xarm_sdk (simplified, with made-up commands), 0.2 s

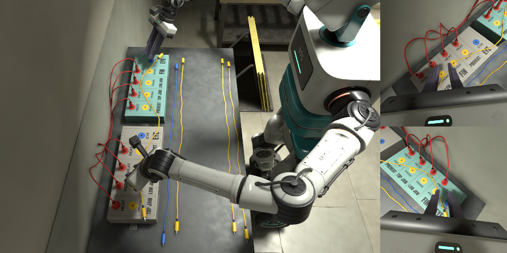R 670 -271 127, 46 29 -84, 58 -81 3, 27. L 662 290 128, 46 -29 -84, -56 -83 -2, 27. Base. Camera 474 661 971, 1 -55 -83, -100 -3 1
right.set_servo_cartesian([670.1, -271.3, 126.7, 177.7, -32.7, 37.0])
right.set_gripper_position(177)
left.set_servo_cartesian([662.4, 289.5, 128.4, -178.3, -32.5, -35.2])
left.set_gripper_position(181)
base.move(0.0, 0.0, 0.0)

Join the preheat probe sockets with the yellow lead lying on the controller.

right.set_servo_cartesian([664.6, -279.8, 134.4, 176.6, -25.0, 42.0])
left.set_servo_cartesian([656.3, 304.7, 136.2, -177.8, -24.4, -40.0])
base.move(0.1, 0.0, 0.0)
